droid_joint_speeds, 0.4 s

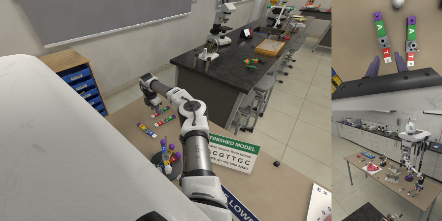R joints -32 89 -102 48 -92 80 86, 659 560 50, 16 -2 -99, -9 -100 0, 41. Torso joints 683. Base. Head 44 43. Camera 230 57 660, 53 51 -68, 69 -72 0

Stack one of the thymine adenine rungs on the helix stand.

[-0.05, -0.11, -0.04, -0.12, -0.04, -0.11, -0.06, 0.63, 0.000, 0.000, 0.000, 0.000, 0.00, 0.00]
